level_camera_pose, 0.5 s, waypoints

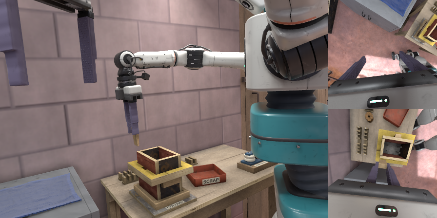R -125 172 803, 4 100 2, 53 0 -85, 28. L -166 -19 359, 0 100 0, 38 0 93, 128. Base. Camera 431, -1 12 99, 100 6 0
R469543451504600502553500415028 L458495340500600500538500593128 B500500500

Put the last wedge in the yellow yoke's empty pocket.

R471551440505600503553500415000 L459495340
